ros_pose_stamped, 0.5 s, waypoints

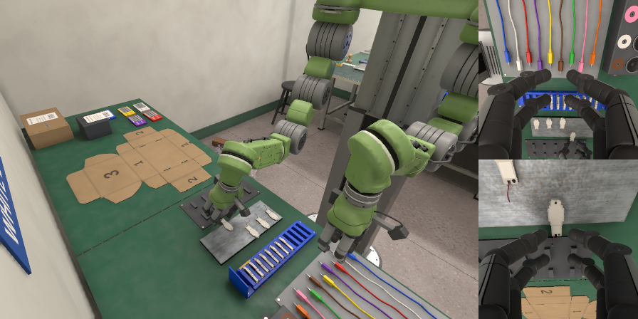R 573 -154 42, 0 -27 -96, 100 -2 1, 24, tips 19 -20 147, 18 20 147, -18 20 147, -18 -20 147. L 506 174 164, 0 0 -100, 100 1 0, 18, tips 18 17 146, 18 -16 146, -18 -17 147, -18 16 147. Base. Camera 897 277 636, -55 -60 -59, -75 66 2
right_pose: {position: {x: 0.5727, y: -0.1536, z: 0.0422}, orientation: {x: 0.706, y: 0.695, z: -0.096, w: 0.098}}
right_gripper: {position: 0.0240}
right_thumb: {thumb_x: 0.0185, thumb_y: -0.0200, thumb_z: 0.1467}
right_index: {index_x: 0.0184, index_y: 0.0201, index_z: 0.1465}
right_middle: {middle_x: -0.0184, middle_y: 0.0198, middle_z: 0.1465}
right_ring: {ring_x: -0.0184, ring_y: -0.0198, ring_z: 0.1465}
left_pose: {position: {x: 0.5060, y: 0.1738, z: 0.1643}, orientation: {x: 0.705, y: 0.709, z: 0.000, w: 0.002}}
left_gripper: {position: 0.0176}
left_thumb: {thumb_x: 0.0185, thumb_y: 0.0172, thumb_z: 0.1462}
left_index: {index_x: 0.0184, index_y: -0.0164, index_z: 0.1461}
left_middle: {middle_x: -0.0184, middle_y: -0.0167, middle_z: 0.1468}
left_ring: {ring_x: -0.0184, ring_y: 0.0164, ring_z: 0.1466}
base: {forward: 0.0000, left: 0.0000, turn_left: 0.000}

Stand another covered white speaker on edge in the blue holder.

right_pose: {position: {x: 0.5719, y: -0.1598, z: 0.0364}, orientation: {x: 0.706, y: 0.695, z: -0.097, w: 0.099}}
right_gripper: {position: 0.0247}
right_thumb: {thumb_x: 0.0185, thumb_y: -0.0198, thumb_z: 0.1461}
right_index: {index_x: 0.0184, index_y: 0.0206, index_z: 0.1466}
right_middle: {middle_x: -0.0184, middle_y: 0.0195, middle_z: 0.1459}
right_ring: {ring_x: -0.0184, ring_y: -0.0195, ring_z: 0.1459}
left_pose: {position: {x: 0.5060, y: 0.1739, z: 0.1643}, orientation: {x: 0.705, y: 0.709, z: 0.000, w: 0.002}}
left_gripper: {position: 0.0177}
left_thumb: {thumb_x: 0.0185, thumb_y: 0.0164, thumb_z: 0.1462}
left_index: {index_x: 0.0184, index_y: -0.0166, index_z: 0.1460}
left_middle: {middle_x: -0.0184, middle_y: -0.0167, middle_z: 0.1469}
left_ring: {ring_x: -0.0184, ring_y: 0.0167, ring_z: 0.1468}
base: {forward: 0.0001, left: 0.0000, turn_left: 0.000}
